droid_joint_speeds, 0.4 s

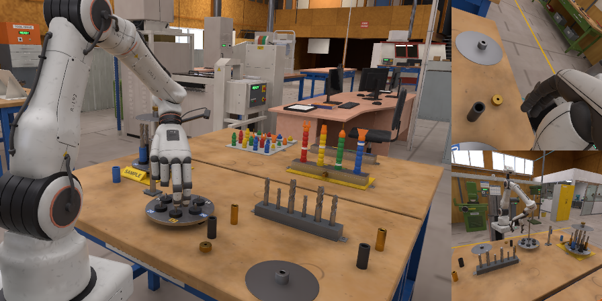R joints 0 17 106 -52 108 121, 464 -84 134, 1 1 -100, -87 -49 -1, 77, tips 21 18 177, 33 114 178, 9 118 178, -14 57 94, -30 56 85. Torso joints 496. Base. Camera -402 -498 539, 91 30 -28, 32 -95 3

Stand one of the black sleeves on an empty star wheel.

[0.36, 0.33, -0.22, -0.03, -0.19, -0.03, 0.64, 0.000, 0.030, 0.000, 0.000, -0.021, 0.000, 0.000, -0.024, 0.000, 0.000, 0.000, 0.000, 0.000, 0.000, 0.000, 0.000, 0.000, 0.000, 0.000]
